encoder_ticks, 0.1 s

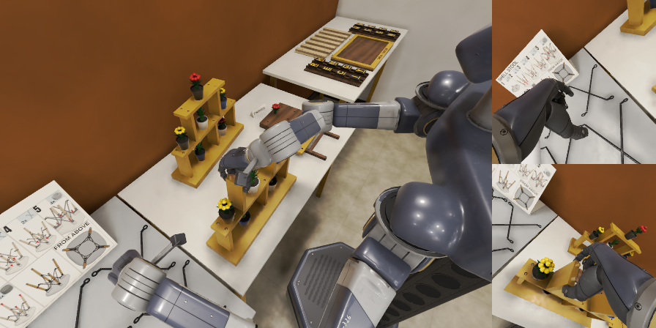R joints -26 85 -63 66 33 -107 76, 465 197 295, 1 0 -100, 100 -3 1, 35, tips 15 13 124, 15 80 125, 7 45 62, -10 43 56, -22 41 51. L joints 75 75 -72 70 79 -65 -15, 542 500 192, 0 0 -100, -100 8 0, 52, tips 15 -1 124, 15 -92 125, 6 -44 74, -10 -40 66, -22 -39 60. Torso joints 521. Base. Camera 202 530 846, 37 -55 -74, -84 -54 -2
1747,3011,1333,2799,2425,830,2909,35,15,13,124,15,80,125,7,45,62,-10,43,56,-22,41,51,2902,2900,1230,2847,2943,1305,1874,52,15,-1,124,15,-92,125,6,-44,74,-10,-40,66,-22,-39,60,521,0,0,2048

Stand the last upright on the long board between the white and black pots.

1750,3005,1331,2805,2424,834,2907,20,16,33,121,17,60,122,7,45,62,-10,43,56,-21,41,51,2902,2900,1230,2847,2942,1306,1874,52,15,-1,124,15,-92,125,6,-44,74,-10,-40,66,-21,-39,60,521,0,0,2048
